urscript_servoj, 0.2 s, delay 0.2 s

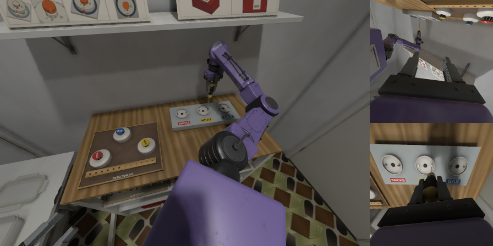R joints 111 114 92 86 -45 -142 -114, 243 -707 219, 0 0 -100, -64 -77 0, 30. L joints 79 73 76 122 14 -47 -103, 396 81 194, 0 -100 -6, 100 0 -1, 60. Torso joints 804. Base. Head -62 49. Camera 86 -69 647, 30 -58 -76, -89 -46 0
servoj([1.9389, 1.9914, 1.5992, 1.4987, -0.7808, -2.4851, -1.9978]) # right
rq_move(174) # right
servoj([1.3852, 1.2818, 1.3224, 2.1234, 0.2464, -0.8277, -1.7950]) # left
rq_move(91) # left
set_torso([0.804])
set_base([0.000, 0.000, 0.0000])
set_head([-1.0906, 0.8562])

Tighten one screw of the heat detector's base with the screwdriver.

servoj([1.9564, 2.0008, 1.5694, 1.5050, -0.8089, -2.4559, -2.0187]) # right
rq_move(199) # right
